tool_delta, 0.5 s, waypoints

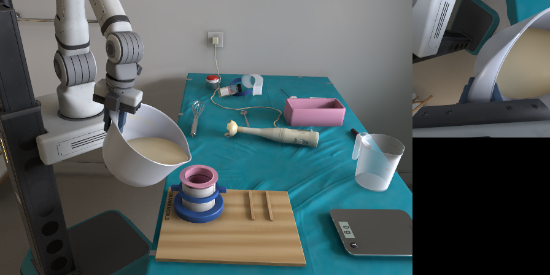R -235 466 861, -23 97 4, 95 23 -19, 24. Base. Camera 701, 1 49 87, 100 -2 0

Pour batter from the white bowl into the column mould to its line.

R501512484506500500477 B500500500
